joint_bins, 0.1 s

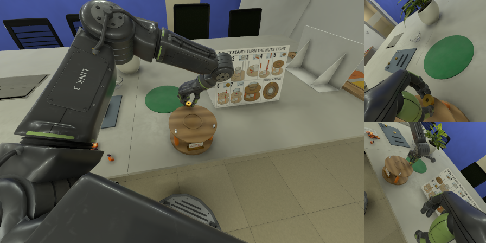R joints 130 67 -98 89 -54 89 151, 423 -320 345, -2 -2 -100, 51 86 -3, 36, tips 15 21 125, 23 72 125, 6 73 125, -10 40 66, -22 39 60. L joints 115 13 -121 87 97 -100 144, 499 142 133, -5 2 -100, -16 -99 -1, 19, tips 15 -29 124, 23 -63 125, 7 -63 125, -10 -43 56, -22 -42 51. Torso joints 296. Base. Head 20 50. Camera 94 25 510, 60 22 -77, 34 -94 0

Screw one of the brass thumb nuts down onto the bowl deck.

128 128 128 128 128 128 128 96 128 128 128 128 128 128 128 128 128 128 128 128 128 128 128 132 140 129 150 109 143 108 10 128 128 128 128 128 128 128 128 128 128 128 128 128 128 128 128 128 128 128 128 128
